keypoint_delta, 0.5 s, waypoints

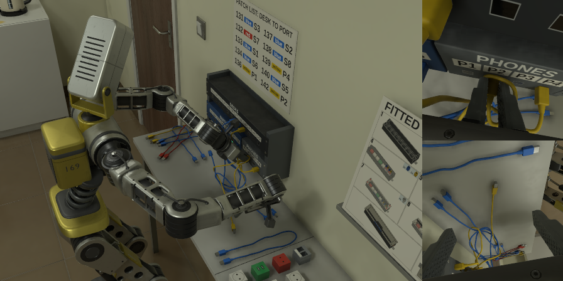R 125 1059 1130, -22 85 48, -90 0 -43, 100. L 120 1064 1410, 63 72 30, 42 1 -91, 14. Base. Camera 1245, 0 57 82, 100 0 0

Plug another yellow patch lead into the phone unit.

R501500500 L500500500506500486493500513 B500500500
